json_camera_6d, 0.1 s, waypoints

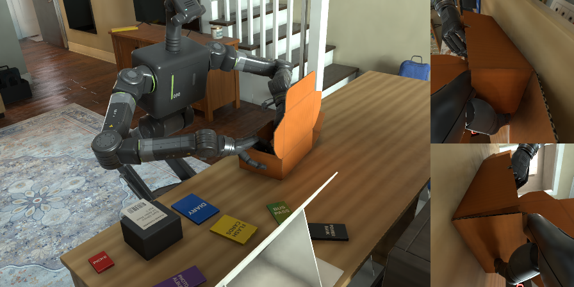R 165 66 1290, 74 67 9, 53 -66 53, 22, tips 12 32 122, 21 70 125, 4 68 124, -12 66 122, -28 67 109. L 296 -19 1464, 60 80 -5, 60 -41 69, 0, tips 13 -37 124, 23 -48 125, 7 -49 124, -10 -43 56, -22 -42 51. Base. Camera 728, -6 -88 -48
{"right": {"position": [0.165, 0.066, 1.290], "rotation": [-0.412, 0.351, 0.841, 0.529, -0.659, 0.534], "gripper": 0.022, "thumb": [0.012, 0.032, 0.122], "index": [0.021, 0.070, 0.125], "middle": [0.004, 0.068, 0.124], "ring": [-0.012, 0.066, 0.122], "little": [-0.028, 0.067, 0.109]}, "left": {"position": [0.296, -0.019, 1.464], "rotation": [-0.525, 0.448, 0.724, 0.599, -0.409, 0.688], "gripper": 0.000, "thumb": [0.013, -0.037, 0.124], "index": [0.023, -0.048, 0.125], "middle": [0.007, -0.049, 0.124], "ring": [-0.010, -0.043, 0.056], "little": [-0.022, -0.042, 0.051]}, "base": [0.000, 0.000, 0.000]}

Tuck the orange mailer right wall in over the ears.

{"right": {"position": [0.164, 0.075, 1.292], "rotation": [-0.434, 0.369, 0.822, 0.545, -0.619, 0.565], "gripper": 0.003, "thumb": [0.019, 0.052, 0.116], "index": [0.020, 0.051, 0.120], "middle": [0.004, 0.060, 0.122], "ring": [-0.012, 0.061, 0.121], "little": [-0.028, 0.067, 0.109]}, "left": {"position": [0.299, -0.009, 1.471], "rotation": [-0.524, 0.443, 0.728, 0.602, -0.412, 0.684], "gripper": 0.000, "thumb": [0.018, -0.068, 0.109], "index": [0.019, -0.033, 0.118], "middle": [0.004, -0.036, 0.116], "ring": [-0.010, -0.042, 0.056], "little": [-0.021, -0.041, 0.051]}, "base": [0.000, 0.001, 0.000]}
